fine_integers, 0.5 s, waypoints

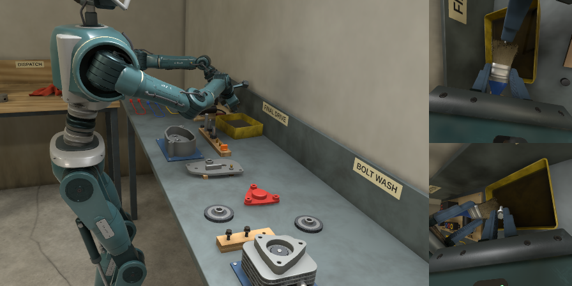R 621 187 126, 51 52 -68, 20 -85 -49, 12. L 625 263 132, 51 -30 -81, -82 11 -56, 38. Base. Camera -41 -1336 606, 33 87 -37, 94 -34 5
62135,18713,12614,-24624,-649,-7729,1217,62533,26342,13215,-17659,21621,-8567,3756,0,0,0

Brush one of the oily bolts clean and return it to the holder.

62157,18779,12680,-24577,-660,-7740,0,63911,26216,13786,-17654,21656,-8554,2771,5,4,0
